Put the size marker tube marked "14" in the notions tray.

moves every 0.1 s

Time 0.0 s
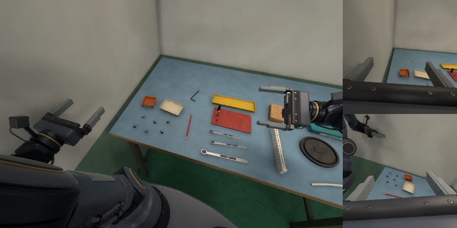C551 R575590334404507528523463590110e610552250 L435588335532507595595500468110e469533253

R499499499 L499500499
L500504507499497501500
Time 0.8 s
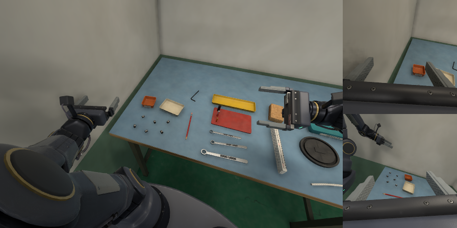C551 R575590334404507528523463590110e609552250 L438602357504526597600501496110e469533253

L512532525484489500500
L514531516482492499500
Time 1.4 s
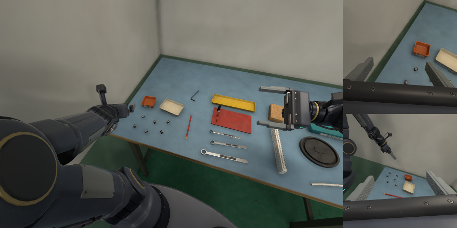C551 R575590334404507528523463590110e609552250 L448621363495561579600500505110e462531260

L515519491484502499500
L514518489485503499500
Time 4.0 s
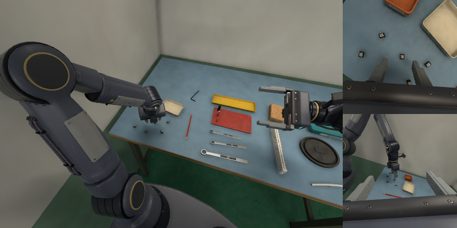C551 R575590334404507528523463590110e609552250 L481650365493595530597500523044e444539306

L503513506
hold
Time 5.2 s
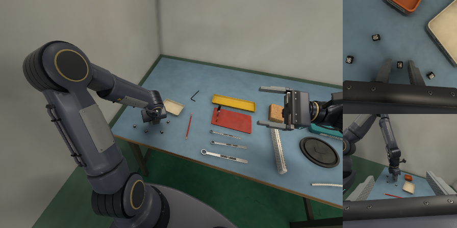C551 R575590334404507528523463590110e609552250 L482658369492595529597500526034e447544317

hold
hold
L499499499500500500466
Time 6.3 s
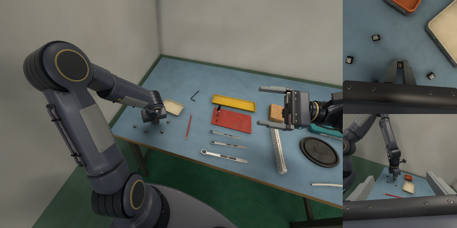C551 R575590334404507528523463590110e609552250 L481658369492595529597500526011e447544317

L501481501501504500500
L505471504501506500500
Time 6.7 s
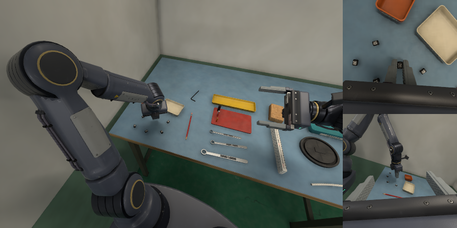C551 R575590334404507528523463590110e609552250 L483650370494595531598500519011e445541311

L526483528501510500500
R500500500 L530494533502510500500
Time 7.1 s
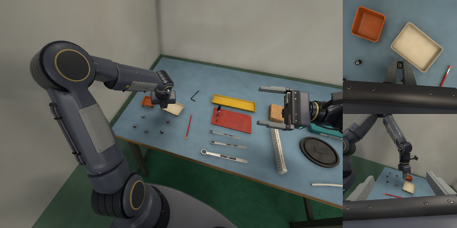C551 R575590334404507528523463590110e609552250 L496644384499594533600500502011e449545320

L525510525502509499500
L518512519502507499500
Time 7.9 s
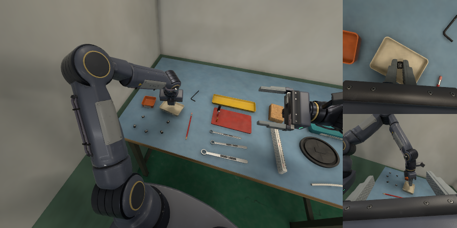C551 R575590334404507528523463590110e609552250 L505650393504594535600500491011e453552330

hold
L500507499
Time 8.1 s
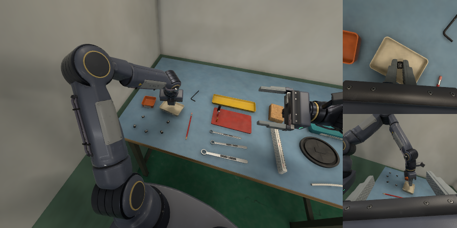C551 R575590334404507528523463590110e609552250 L505650393504594535600500491011e453552330

L500514499
L499515499
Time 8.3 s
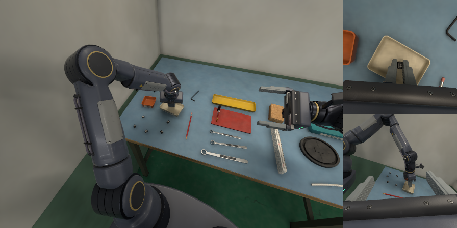C551 R575590334404507528523463590110e609552250 L505654393503594535600500491011e454553331

L499512499
L499508499
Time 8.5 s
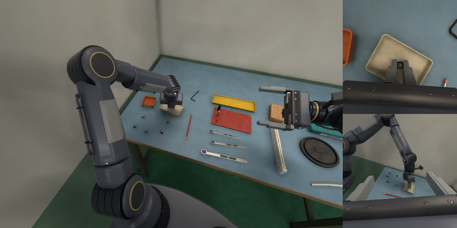C551 R575590334404507528523463590110e609552250 L505656393503594535600500491011e454554332

L500506499
hold
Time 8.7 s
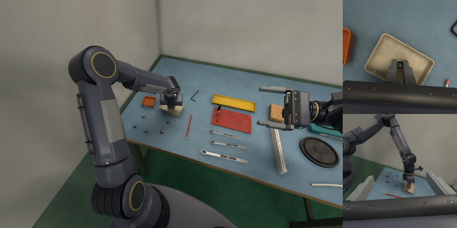C551 R575590334404507528523463590110e609552250 L505657393503594535600500491011e455554333

hold
hold
L499499500500500500523
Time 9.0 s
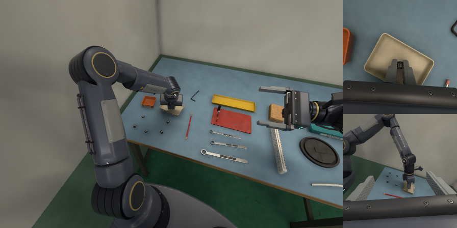C551 R575590334404507528523463590110e609552250 L505657393503594535600500491011e455554333

hold
hold
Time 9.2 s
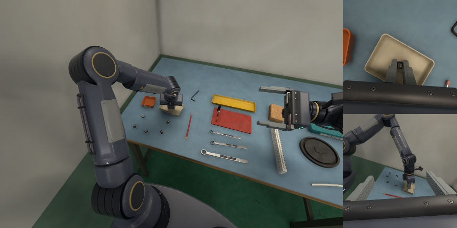C551 R575590334404507528523463590110e609552250 L505657393503594535600500491011e455554333

hold
hold
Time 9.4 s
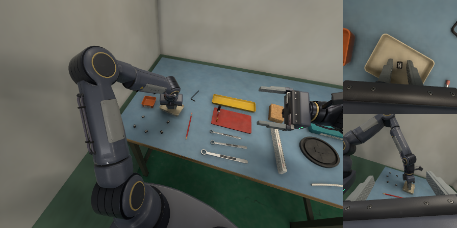C551 R575590334404507528523463590110e609552250 L505657393503594535600500491034e455554333

hold
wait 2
L500495499
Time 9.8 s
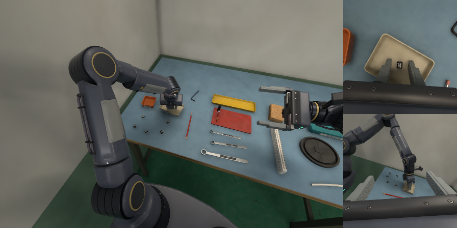C551 R575590334404507528523463590110e609552250 L505657393503594535600500491034e455554333

L500487498
L500476497
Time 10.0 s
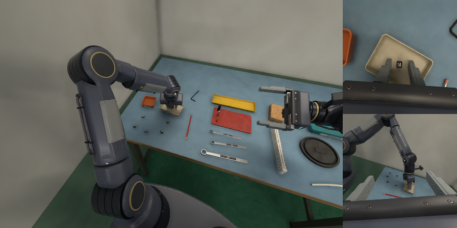C551 R575590334404507528523463590110e609552250 L505655393504594535600500491034e454553332

L499466495
L499460492
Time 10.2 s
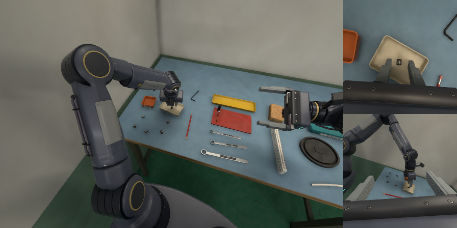C551 R575590334404507528523463590110e609552250 L505648392503594535600500491034e453551328

L499460489
L499463488
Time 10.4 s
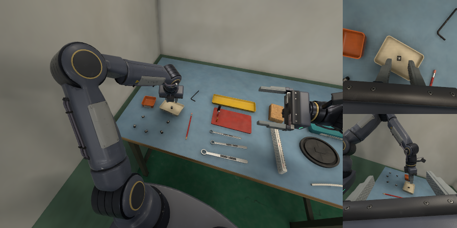C551 R575590334404507528523463590110e609552250 L505640390504594535600500491034e451547324

L499471489
L499480492
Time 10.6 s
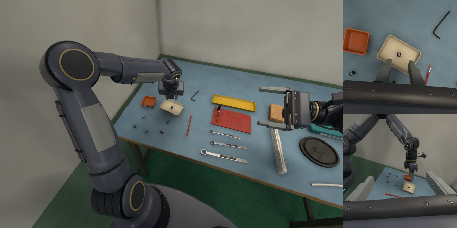C551 R575590334404507528523463590110e609552250 L505633388504594535600500491034e449545320

hold
hold
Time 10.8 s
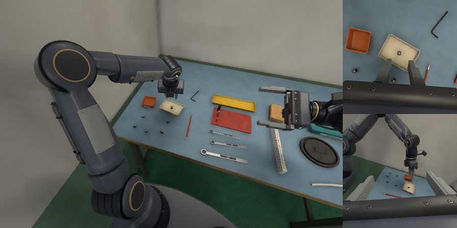C551 R575590334404507528523463590110e609552250 L504631387503594535600500491034e449544318

hold
hold
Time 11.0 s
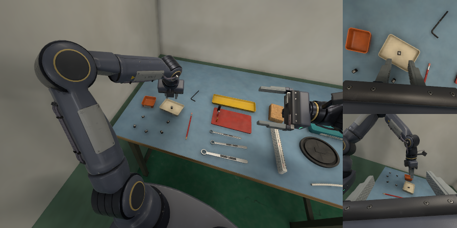C551 R575590334404507528523463590110e609552250 L504631387503594535600500491034e449544318

hold
L500499499
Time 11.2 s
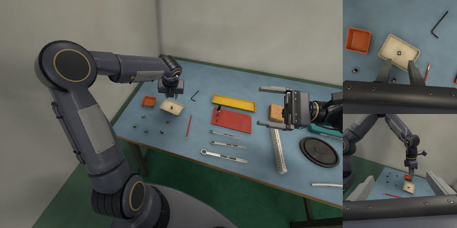C551 R575590334404507528523463590110e609552250 L504631387503594535600500491034e449544318

hold
hold
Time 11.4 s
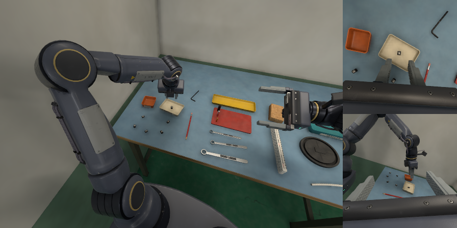C551 R575590334404507528523463590110e609552250 L505631387503594535600500491034e449544318

hold
hold
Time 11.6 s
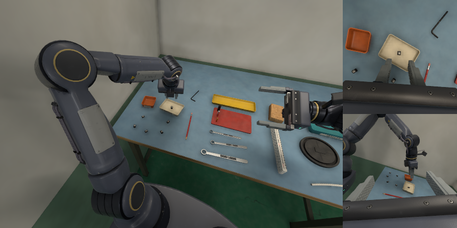C551 R575590334404507528523463590110e609552250 L505631387503594535600500491034e449544318

done
